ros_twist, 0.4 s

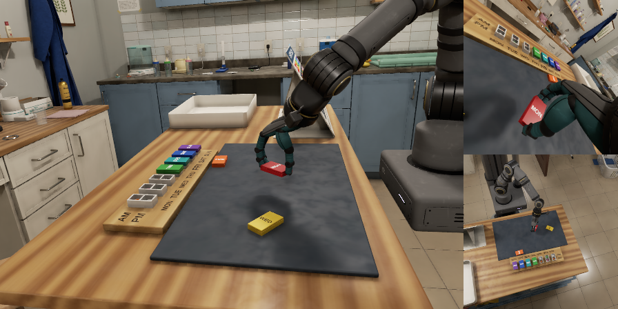R 448 179 70, 0 0 -100, 77 -63 0, 52, tips 13 6 105, 20 70 105, 6 70 105. Base. Camera 418 822 332, 17 -92 -34, -99 -16 -6

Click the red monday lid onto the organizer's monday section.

twist: {linear: {x: 0.000, y: 0.000, z: 0.001}, angular: {x: 0.00, y: 0.00, z: 0.00}}
gripper: {position: 0.037}
thumb: {thumb_x: 0.004, thumb_y: 0.000, thumb_z: 0.000}
index: {index_x: 0.000, index_y: 0.000, index_z: 0.000}
middle: {middle_x: 0.000, middle_y: 0.000, middle_z: 0.000}
cmd_vel: {linear: {x: 0.000, y: 0.000}, angular: {z: 0.000}}
